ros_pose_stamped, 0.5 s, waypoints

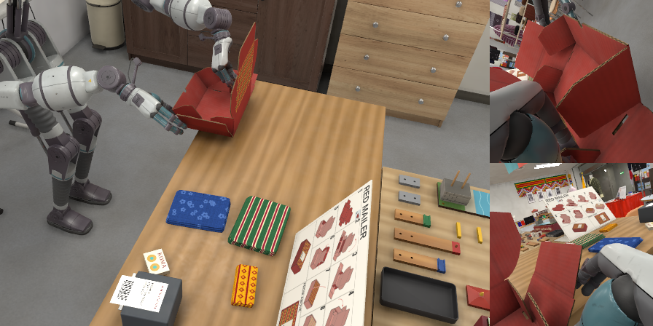R 591 -169 58, 71 35 -61, 55 -82 17, 102, tips 21 -3 153, 29 119 154, 6 119 154. L 711 127 49, 56 0 -83, 0 100 -1, 0, tips 15 -46 152, 26 -63 154, 7 -63 152. Base. Camera 1076 -1407 1050, -14 73 -66, 97 25 8
right_pose: {position: {x: 0.5912, y: -0.1687, z: 0.0580}, orientation: {x: -0.847, y: -0.299, z: -0.436, w: 0.054}}
right_gripper: {position: 0.1023}
right_thumb: {thumb_x: 0.0211, thumb_y: -0.0034, thumb_z: 0.1531}
right_index: {index_x: 0.0295, index_y: 0.1193, index_z: 0.1545}
right_middle: {middle_x: 0.0060, middle_y: 0.1194, middle_z: 0.1545}
left_pose: {position: {x: 0.7115, y: 0.1266, z: 0.0486}, orientation: {x: -0.003, y: 0.956, z: -0.003, w: 0.292}}
left_gripper: {position: 0.0000}
left_thumb: {thumb_x: 0.0153, thumb_y: -0.0456, thumb_z: 0.1517}
left_index: {index_x: 0.0257, index_y: -0.0626, index_z: 0.1543}
left_middle: {middle_x: 0.0068, middle_y: -0.0633, middle_z: 0.1521}
base: {forward: 0.0000, left: 0.0000, turn_left: 0.000}

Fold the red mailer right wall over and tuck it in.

right_pose: {position: {x: 0.6236, y: -0.1441, z: 0.0876}, orientation: {x: -0.819, y: -0.454, z: -0.351, w: -0.006}}
right_gripper: {position: 0.1022}
right_thumb: {thumb_x: 0.0211, thumb_y: -0.0033, thumb_z: 0.1532}
right_index: {index_x: 0.0297, index_y: 0.1194, index_z: 0.1545}
right_middle: {middle_x: 0.0060, middle_y: 0.1202, middle_z: 0.1545}
left_pose: {position: {x: 0.7132, y: 0.1261, z: 0.0327}, orientation: {x: 0.000, y: 0.959, z: -0.001, w: 0.282}}
left_thumb: {thumb_x: 0.0250, thumb_y: -0.0729, thumb_z: 0.1411}
left_index: {index_x: 0.0290, index_y: -0.0429, index_z: 0.1458}
left_middle: {middle_x: 0.0065, middle_y: -0.0591, middle_z: 0.1496}
base: {forward: -0.0002, left: 0.0000, turn_left: 0.000}
